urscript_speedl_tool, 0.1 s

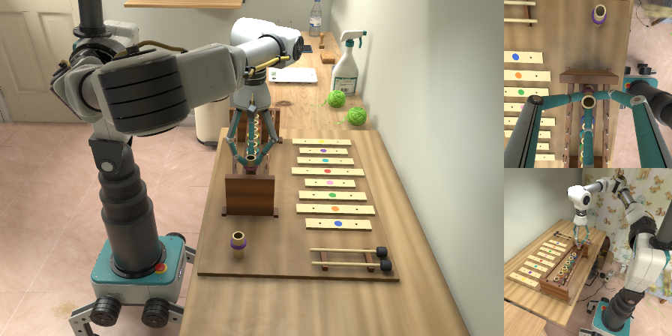R 0 540 812, -1 100 1, -87 -1 50, 20, tips 0 -15 199, 15 8 199, -14 9 199. Base. Camera 699, 0 57 82, 100 0 0

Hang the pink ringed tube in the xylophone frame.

speedl(in_tool([-0.002, 0.000, 0.045, 0.00, 0.00, 0.00]), a=5)
rq_move(247)
set_thumb([0.000, 0.000, 0.000])
set_index([0.000, 0.000, 0.000])
set_middle([0.000, 0.000, 0.000])
set_base([0.000, 0.000, 0.00])
